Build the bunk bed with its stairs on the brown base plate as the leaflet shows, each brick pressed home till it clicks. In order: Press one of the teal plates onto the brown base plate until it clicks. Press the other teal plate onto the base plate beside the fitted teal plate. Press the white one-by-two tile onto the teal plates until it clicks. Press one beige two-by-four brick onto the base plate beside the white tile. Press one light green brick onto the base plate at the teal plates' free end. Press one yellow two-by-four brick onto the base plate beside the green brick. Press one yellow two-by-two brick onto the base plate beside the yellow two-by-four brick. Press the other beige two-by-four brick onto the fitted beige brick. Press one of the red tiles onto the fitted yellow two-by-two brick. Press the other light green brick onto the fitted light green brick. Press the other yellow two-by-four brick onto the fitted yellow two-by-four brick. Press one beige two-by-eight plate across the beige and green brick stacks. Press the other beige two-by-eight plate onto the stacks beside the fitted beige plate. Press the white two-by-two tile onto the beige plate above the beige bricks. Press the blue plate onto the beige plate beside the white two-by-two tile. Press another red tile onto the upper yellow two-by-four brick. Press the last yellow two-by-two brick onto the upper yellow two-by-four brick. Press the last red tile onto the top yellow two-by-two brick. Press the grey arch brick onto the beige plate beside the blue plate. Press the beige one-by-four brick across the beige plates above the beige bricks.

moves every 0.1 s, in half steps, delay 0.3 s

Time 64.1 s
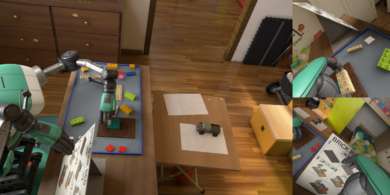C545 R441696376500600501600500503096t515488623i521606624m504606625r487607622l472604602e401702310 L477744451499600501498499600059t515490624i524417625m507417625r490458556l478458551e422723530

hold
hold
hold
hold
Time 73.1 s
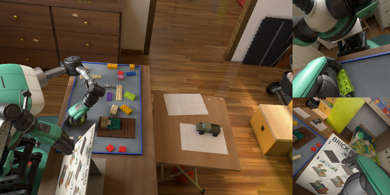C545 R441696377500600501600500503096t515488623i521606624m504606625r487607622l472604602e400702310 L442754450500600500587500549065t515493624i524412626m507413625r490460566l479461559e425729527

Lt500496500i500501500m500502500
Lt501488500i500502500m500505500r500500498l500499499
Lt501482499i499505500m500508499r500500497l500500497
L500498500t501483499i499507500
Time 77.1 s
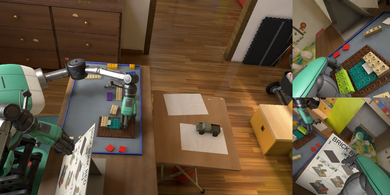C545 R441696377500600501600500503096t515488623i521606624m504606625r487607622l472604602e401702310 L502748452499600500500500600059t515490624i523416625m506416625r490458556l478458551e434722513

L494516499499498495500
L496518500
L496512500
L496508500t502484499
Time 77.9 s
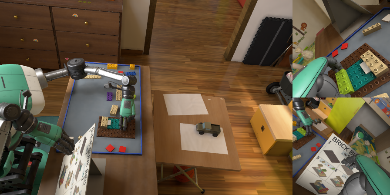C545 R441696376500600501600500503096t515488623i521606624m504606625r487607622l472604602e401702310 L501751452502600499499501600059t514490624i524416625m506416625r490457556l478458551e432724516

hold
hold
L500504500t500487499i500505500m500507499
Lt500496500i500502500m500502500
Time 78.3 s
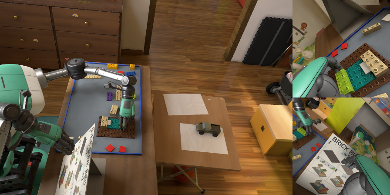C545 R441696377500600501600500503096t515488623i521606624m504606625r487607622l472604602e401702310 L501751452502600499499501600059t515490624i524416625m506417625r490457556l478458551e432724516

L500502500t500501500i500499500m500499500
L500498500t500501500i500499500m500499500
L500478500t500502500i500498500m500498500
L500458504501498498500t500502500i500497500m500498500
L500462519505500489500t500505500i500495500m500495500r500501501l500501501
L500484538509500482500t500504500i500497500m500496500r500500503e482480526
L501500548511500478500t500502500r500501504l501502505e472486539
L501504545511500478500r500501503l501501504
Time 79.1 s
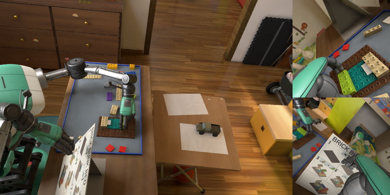C545 R441696377500600501600500503096t515488623i521606624m504606625r487607622l472604602e401702310 L501747452502600499499501600064t515493624i524414625m506414625r490457556l478458551e433723515

L499512528508500486500r500503504l501501506
L498520511r500502504
L498528503r500502503l500501504
L498534503500500500500r500500502l500500502
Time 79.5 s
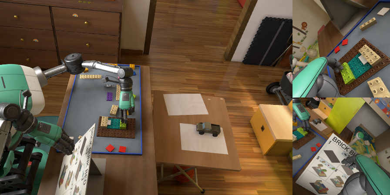C545 R441696377500600501600500503096t515488623i521606624m504606625r487607622l472604602e401702310 L503745461517598505499495600071t515496624i524411625m506410625r490458560l479460555e428720522

L499542506r500500502l500500501
L501546505
L502544504i502499501r500499501
L501538503
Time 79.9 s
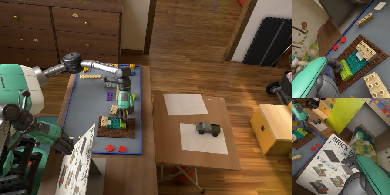C545 R440696376501600501600499503096t515488623i521606624m504606625r487607622l472604602e401702310 L502747462520598505498495600071t515496624i523411625m506410625r490461564l478461559e427722525

L504518500
L507496497
L506484494i504500501
L502476497i503500500
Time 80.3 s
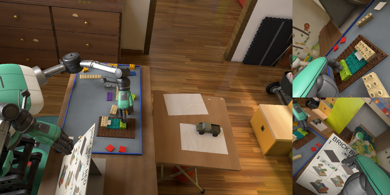C545 R440696377501600501600499503096t515488623i521606624m504606625r487607622l472604602e401702310 L502748463520598502498498600071t515496624i521410625m506410625r490460566l478461560e426724526

L497480498
Li499500500
Li498500500
hold
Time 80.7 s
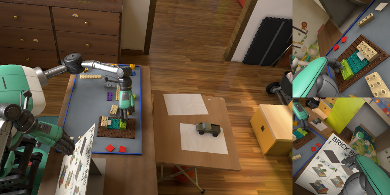C545 R441696376500600501600500503096t515488623i521606624m504606625r487607622l472604602e401702310 L503745462519598506498495600071t515496624i525410626m506410625r490460566l478461560e428722523

L500502500
hold
L499498506500498500500t500502500i500498500m500498500e497488501
L495492516500492500500e489486510
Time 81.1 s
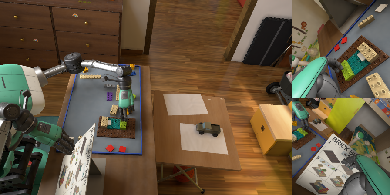C545 R441696377500600501600500503096t515488623i521606624m504606625r487607622l472604602e401702310 L503744462519598507498494600071t515496624i524410626m506410625r490460566l478461560e428721523

L488488535499484502500e479488522
L482492557498476503500e468496537
L478494574498468503500e455496547
L476498581498464503500
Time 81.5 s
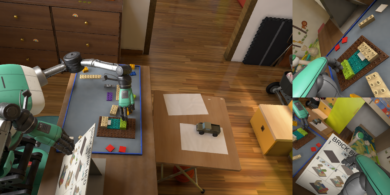C545 R441696376500600501600500503096t515488623i521606624m504606625r487607622l472604602e401702310 L503743463519598507497494600073t515497624i524409626m506409625r490460566l478461560e427720524

L474498585497462505500
L474500585497462505500
L476500586497462505500
L476502586498462503500
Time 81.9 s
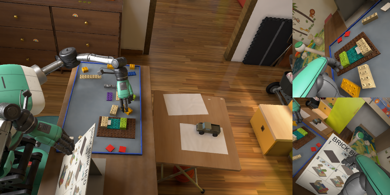C545 R441696377500600501600500503096t515488623i521606624m504606625r487607622l472604602e401702310 L499741476515598509479495598075t515498624i524408626m506408625r490460566l478461560e418720534

L474502585498462503500e446496530
L474502585496462502500
L474500585496462502500
L473508587495462504500
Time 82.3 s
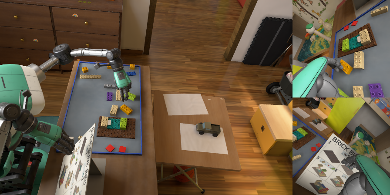C545 R441696377500600501600500503096t515488623i521606624m504606625r487607622l472604602e401702310 L494740496509599510450496587075t515498624i524408626m506408625r490460566l478461560e407722543

L476506586496462502500
L476504586496462502500
L474502585496462502500
L473504587496462502500
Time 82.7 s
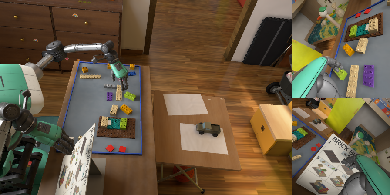C545 R441696377500600501600500503096t515488623i521606624m504606625r487607622l472604602e400702310 L490741514504600509428497570075t515498624i524408626m506408625r490460566l478461560e396723549

L475506588497462501500
L476506586497462501500
L476506586496460500500
L474508585496460500500
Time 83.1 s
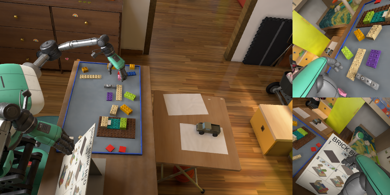C545 R441696377500600501600499503096t515488623i521606624m504606625r487607622l472604602e400702310 L485741532501600506412498548075t515498624i524408626m506408625r490460566l478461560e387725552

L474510585496462500500
L474512585497464498500
L477512575498468499500
L482512560498474499500
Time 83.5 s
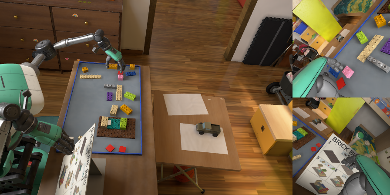C545 R441696377500600501600500503096t515488623i521606624m504606625r487607622l472604602e400702310 L481742550500600502402499521075t515498624i524408626m506408625r490460566l478461560e380726554

L488514539498482499500
L493516519500490500500
L496514507
L499510502
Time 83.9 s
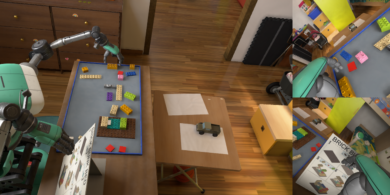C545 R441696377500600501600500503096t515488623i521606624m504606625r487607622l472604602e400702310 L477744566500600499400500498075t515498624i524408626m506408625r490460566l478461560e375727554

L500508500
hold
hold
hold
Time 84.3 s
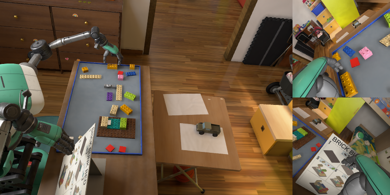C545 R441696377500600501600500503096t515488623i521606624m504606625r487607622l472604602e400702310 L476747569500600499400500494075t515498624i524408626m506408625r490460566l478461560e373728555

L500512500
L501522503
L501530503500502500500
L502528501
L500522500
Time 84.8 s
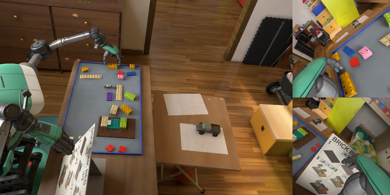C545 R441696377500600501600500503096t515488623i521606624m504606625r487607622l472604602e400702310 L476747569500600499400500494075t515498624i524408626m506408625r490460566l478461560e373728555

L500514500
hold
hold
Lt500497500i500502500m500503500
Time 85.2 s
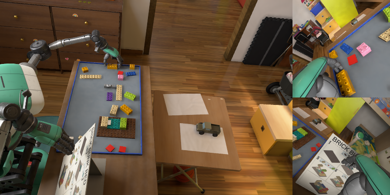C545 R441696377500600501600500503096t515488623i521606624m504606625r487607622l472604602e400702310 L476753569500600499400500495075t515498624i524408626m506408625r490460566l478461560e372728555

Lt500495500i500504500m500505500
Lt500495500m500505500
Lt500495500i500504500m500505500
Lt500495500i500504500m500505500
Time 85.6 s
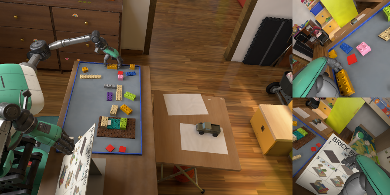C545 R441696377500600501600500503096t515488623i521606624m504606625r487607622l472604602e400702310 L476753569500600499400500495072t515497624i524409626m506410625r490460566l478461560e372728555

Lt500495500i500504500m500505500
Lt500501500i500504500m500499500
Lt500501500i500499500m500499500
Lt500493500i500501500m500503500
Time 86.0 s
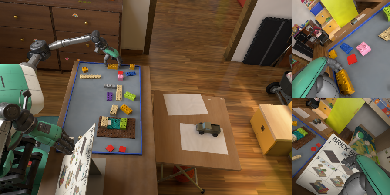C545 R441696377500600501600500503096t515488623i521606624m504606625r487607622l472604602e400702310 L476753569500600499400500495062t515492624i524415626m506415625r490460566l478461560e372728555

Lt501486499i500504499m500507499r500500497l501500497
Lt501482499i499508500m500509499
L500498500t501484499i499508500r500500497
L500492500t500484499i499509500m500510499r500500497l501500498
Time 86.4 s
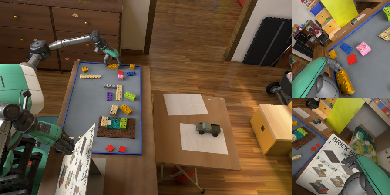C545 R441696377500600501600500503096t515488623i521606624m504606625r487607622l472604602e400702310 L476753569500600499400500495061t515491624i524415626m506415625r490460566l478461560e372728555

L498484499l501500498
L498480499t500483498r500500497l500500498
L500486500t501483498r500500497l500500498
L500496500
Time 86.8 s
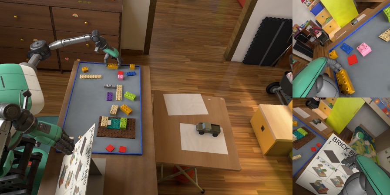C545 R441696377500600501600500503096t515488623i521606624m504606625r487607622l472604602e400702310 L477753569500600499400500495059t515490624i523416626m507416625r490460562l479461556e372728555

Lr500499497l500499498
hold
L498500499
L502488492501504498500r499499499l500499499
L508476479501508498500
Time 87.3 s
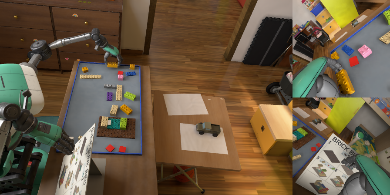C545 R441696377500600501600500503096t515488623i521606624m504606625r487607622l472604602e400702310 L476749569500600499400500495059t515490624i523416626m507416626r490460558l479460553e373728555

L516474451502518501500
L523476427502528501500r500498499l500499499
L528480412500536500500
L530486408500538500500
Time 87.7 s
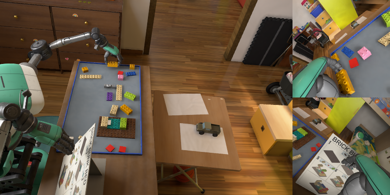C545 R441696377500600501600500503096t515488623i521606624m504606625r487607622l472604602e400702310 L477747567501600500400501497059t515490624i523416626m507416626r490458557l478459552e374728555

L531490404500540500500
L531492404500540500500
L531494404500538500500e546490490
L532496405500538500500e548488487
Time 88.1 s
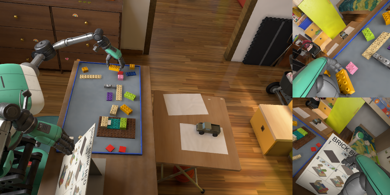C545 R441696377500600501600500503096t515488623i521606624m504606625r487607622l472604602e400702310 L482742550500600501402500520059t515490624i523416626m507416626r490457556l478458551e380727554

L532496405498538499500e554488484
L531498407498538499500e558492482
L531500407500538500500e558492477
L531498404500538500500
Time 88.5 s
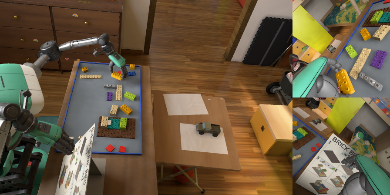C545 R441696377500600501600499503096t515488623i521606624m504606625r487607622l472604602e400702310 L488740530501600501412500547059t515490624i523416626m507416626r490457556l478458551e390725551

L531496404499538497500
L530502406501538498500
L531502407500538500500
L532502405498538499500e567488452
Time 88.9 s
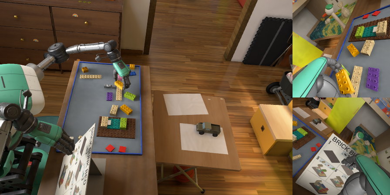C545 R441696377500600501600499503096t515488623i521606624m504606625r487607622l472604602e400702310 L493740510501600501428500569059t515490624i523416626m507416626r490457556l478458551e402724546

L531502404498540499500e563486447
L530502406499538497500
L531504407501538498500
L531504407500538500500
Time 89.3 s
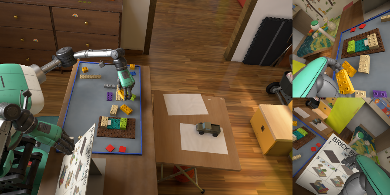C545 R441696377500600501600500503096t515488623i521606624m504606625r487607622l472604602e400702310 L498739493501600501447500585059t515490624i523416626m507416626r490457556l478458551e415723537

L531506407498538499500
L529508410499536497500
L525510424499530497500
L518510443501522498500
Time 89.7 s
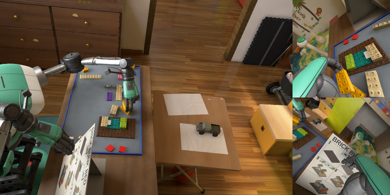C545 R441696377500600500600500503096t515488623i521606624m504606625r487607622l472604602e400702310 L505740470502600501476500597059t515490624i523416626m507416626r490457556l478458551e428722523

L510512469500512500500
L503514488
L500514500
L499510502501500498500
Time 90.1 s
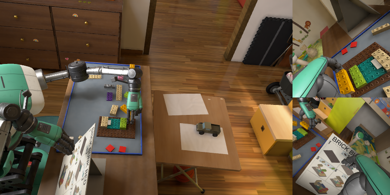C545 R441696376500600501600500503096t515488623i521606624m504606625r487607622l472604602e400702310 L509741455503600500496501600059t515490624i523416626m507416626r490457556l478458551e436721505

Le499490502
hold
hold
hold
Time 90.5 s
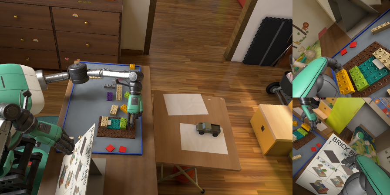C545 R441696377500600501600500503096t515488623i521606624m504606625r487607622l472604602e400702310 L510744452503600500499500600059t515490624i523416626m507416626r490457556l478458551e437722504

L498512499499500502500
L498524499501500503500
L498530499501500503500
L497528501501500503500
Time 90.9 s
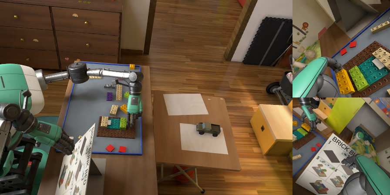C545 R441696377500600501600500503096t515488623i521606624m504606625r487607622l472604602e400702310 L510744452503600500500500600059t515490624i523416626m507416626r490457556l478458551e437721504

L497522501
L498514499
L497510498
L496508500
